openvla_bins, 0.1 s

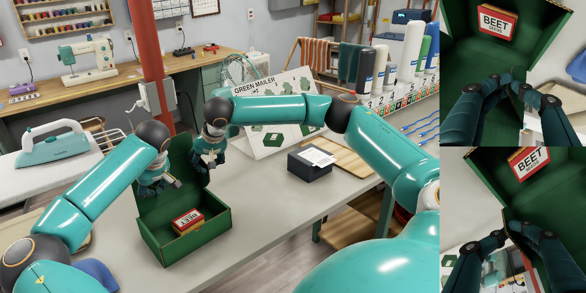R -44 59 907, -17 59 79, -98 -2 -20, 1, tips 0 -9 145, 12 1 144, -12 15 145. L -178 118 827, -17 59 79, -61 57 -55, 0, tips 0 5 145, 12 -8 146, -12 -7 146. Base. Camera 674, -9 -86 -49

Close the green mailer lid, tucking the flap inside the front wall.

127 129 127 125 135 138 0 128 126 129 128 128 128 128 128 128 128 129 127 128 127 128 1 128 128 128 128 128 128 128 128 128 128 128 128
